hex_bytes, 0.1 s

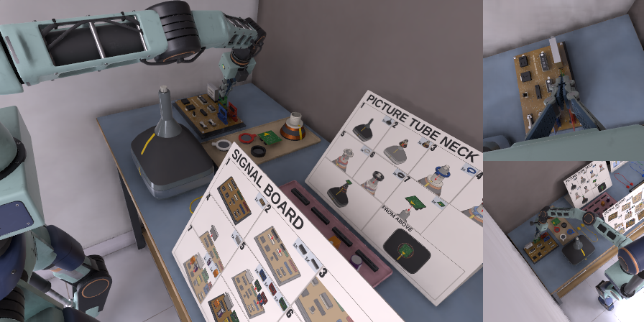R -28 530 1013, -25 86 44, 86 -1 51, 0. Base. Camera 624, 4 64 76, 100 -6 0

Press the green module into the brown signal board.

800800800800800800FFF800800800
